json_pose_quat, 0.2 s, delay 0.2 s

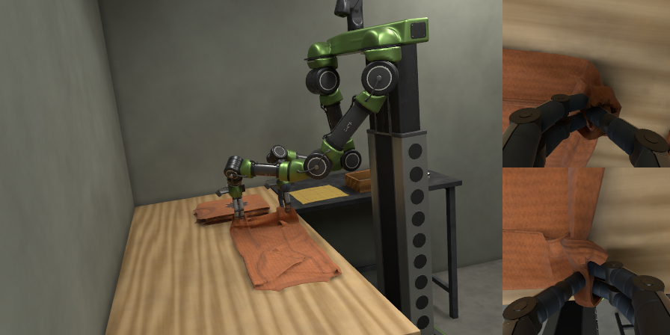R 336 -158 71, 0 0 -100, -10 -100 0, 1, tips 0 -8 144, 12 9 146, -12 11 146. L 540 -197 72, 0 1 -100, -10 -99 0, 0, tips 0 8 144, 12 -6 145, -12 -5 146. Base. Camera 963 1560 646, -27 -94 -20, -95 30 -12
{"right": {"position": [0.336, -0.158, 0.071], "rotation": [0.001, -0.999, 0.049, -0.001], "gripper": 0.001, "thumb": [0.000, -0.008, 0.144], "index": [0.012, 0.009, 0.146], "middle": [-0.012, 0.011, 0.146]}, "left": {"position": [0.540, -0.197, 0.072], "rotation": [0.003, -0.999, 0.051, 0.001], "gripper": 0.000, "thumb": [0.000, 0.008, 0.144], "index": [0.012, -0.006, 0.145], "middle": [-0.012, -0.005, 0.146]}, "base": [0.000, 0.000, 0.000]}

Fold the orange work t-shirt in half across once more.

{"right": {"position": [0.338, -0.142, 0.077], "gripper": 0.000, "thumb": [0.000, 0.021, 0.124], "index": [0.012, -0.016, 0.132], "middle": [-0.012, -0.014, 0.133]}, "left": {"position": [0.542, -0.181, 0.078], "thumb": [0.000, -0.023, 0.124], "index": [0.012, 0.016, 0.132], "middle": [-0.012, 0.021, 0.131]}}
